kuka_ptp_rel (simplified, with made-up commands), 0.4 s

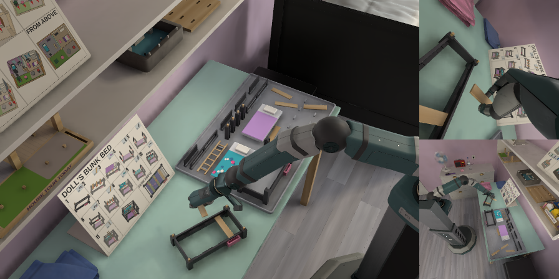R joints 56 70 72 -3 -32, 453 -586 104, -18 -29 -94, 86 -51 -1, 9, tips 16 29 124, 16 61 125, 7 45 63. Torso joints 757. Base. Camera 1064 121 1508, -45 -48 -75, -72 69 -1

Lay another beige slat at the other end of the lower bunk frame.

PTP_REL {A1 -6.72, A2 3.06, A3 -3.38, A4 0.43, A5 -0.28}
GRIP(0.0)
